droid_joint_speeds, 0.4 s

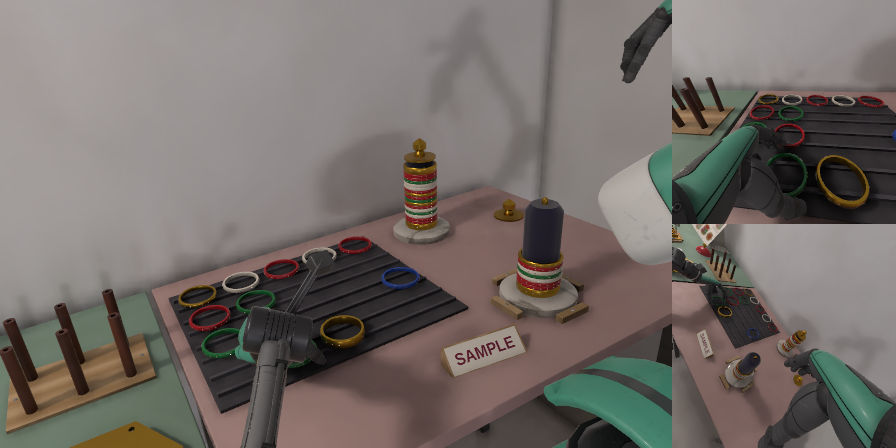R joints 159 51 -64 91 -68 112 -154, 420 -198 365, 0 -1 -100, 87 50 -1, 96, tips 15 -12 123, 21 106 124, 4 106 125, -13 107 122, -28 104 102. L joints 124 98 -92 124 74 -47 71, 580 336 29, 31 -49 -82, -89 -45 -7, 79, tips 16 -1 125, 24 -97 126, 4 -93 126, -10 -40 66, -21 -39 59. Torso joints 54. Base. Camera -43 504 507, 84 -35 -41, -41 -91 -9

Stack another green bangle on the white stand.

[0.00, 0.00, 0.00, 0.00, 0.00, 0.00, 0.00, 0.00, 0.000, 0.000, 0.000, 0.000, 0.000, 0.000, 0.000, 0.000, 0.000, 0.000, 0.000, 0.000, 0.000, 0.000, 0.000, 0.00, 0.00, 0.00, 0.00, 0.00, 0.00, 0.00, 0.46, 0.001, -0.017, 0.000, 0.000, 0.000, 0.000, -0.001, 0.016, 0.000, 0.000, 0.000, 0.000, 0.000, 0.000, 0.000, 0.000, 0.000, 0.000, 0.000]
